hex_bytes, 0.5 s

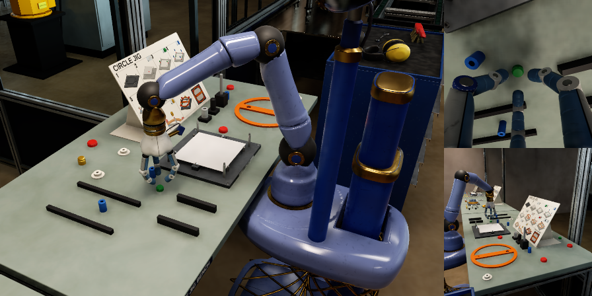R -177 697 964, 0 100 0, 29 0 -96, 32, tips 0 -24 147, 21 12 147, -21 12 147. Base. Camera 747, 0 53 85, 100 0 0

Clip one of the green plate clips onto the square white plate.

7EF7FD92D800800800C70800800800800800800800800800800800800
